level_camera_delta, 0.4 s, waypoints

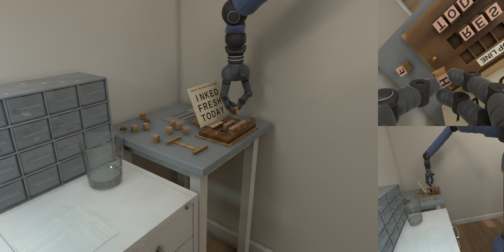R 186 328 1074, 7 99 10, -99 8 -12, 1, tips 0 -13 175, 15 18 179, -15 4 174. Base. Camera 409, 0 36 93, 100 1 0

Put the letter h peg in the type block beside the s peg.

R475490462485426490499t500503498i500487495m500504502 B500500500
